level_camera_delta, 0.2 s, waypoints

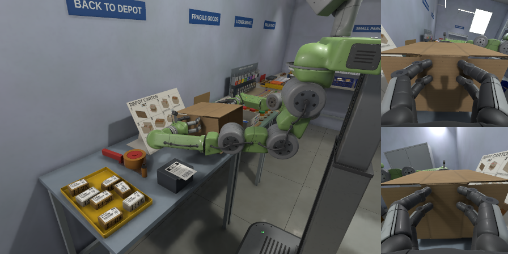R 206 416 1209, -62 -1 -78, -77 16 61, 50, tips 19 -33 146, 18 33 146, -18 33 146, -18 -33 146. L 24 416 975, 61 1 79, 78 -16 -60, 49, tips 18 33 147, 18 -32 146, -18 -33 146, -18 33 146. Base. Camera 614, 1 41 91, 100 -3 0

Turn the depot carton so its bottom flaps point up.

R473475499479497474499t500500500i500501501m500501501r500498501 L485476503481496473502t500500500i500500501m500500501r500500501 B500500500
